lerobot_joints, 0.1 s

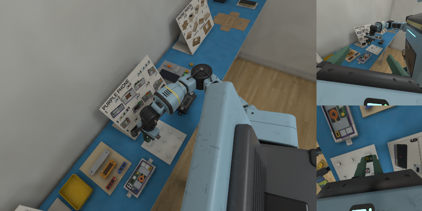R joints 102 51 -89 110 -96 69 -12, 492 -189 927, 14 27 -95, 94 -34 4, 20. L joints 26 47 40 123 -50 86 -42, 340 329 1188, 29 -94 -16, -95 -26 -15, 110. Torso joints 449. Base. Camera 272 21 1760, 23 -44 -87, -95 -30 -10
{"right_j1.pos": 102.5, "right_j2.pos": 50.9, "right_j3.pos": -89.2, "right_j4.pos": 109.7, "right_j5.pos": -96.3, "right_j6.pos": 68.7, "right_j7.pos": -11.6, "right_grip.pos": 18, "left_j1.pos": 26.5, "left_j2.pos": 47.5, "left_j3.pos": 40.0, "left_j4.pos": 122.8, "left_j5.pos": -50.4, "left_j6.pos": 86.1, "left_j7.pos": -41.8, "left_grip.pos": 100, "t1.pos": 449.5, "forward.pos": 0.0, "left.pos": 0.0, "turn_left.pos": 0.0}

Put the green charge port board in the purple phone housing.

{"right_j1.pos": 103.1, "right_j2.pos": 48.2, "right_j3.pos": -89.8, "right_j4.pos": 111.6, "right_j5.pos": -100.9, "right_j6.pos": 71.3, "right_j7.pos": 3.3, "right_grip.pos": 17, "left_j1.pos": 26.5, "left_j2.pos": 47.5, "left_j3.pos": 40.0, "left_j4.pos": 122.8, "left_j5.pos": -50.3, "left_j6.pos": 86.2, "left_j7.pos": -41.7, "left_grip.pos": 100, "t1.pos": 449.4, "forward.pos": -0.2, "left.pos": -0.1, "turn_left.pos": 0.0}
